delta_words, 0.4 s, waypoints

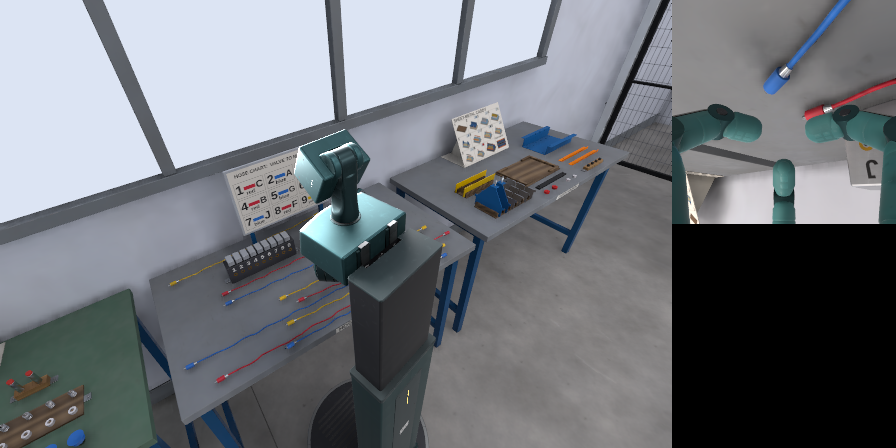R 115 969 1223, 15 83 54, -77 -25 59, 38, tips 0 -28 136, 23 13 136, -23 14 137. Base. Camera 1030, -5 62 79, 100 8 0

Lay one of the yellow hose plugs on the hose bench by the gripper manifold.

R left 89 up 31 near 26 tipnear 9 ccw 22 tipright 7 close 1t500500500i500499500m500500500 B500500500
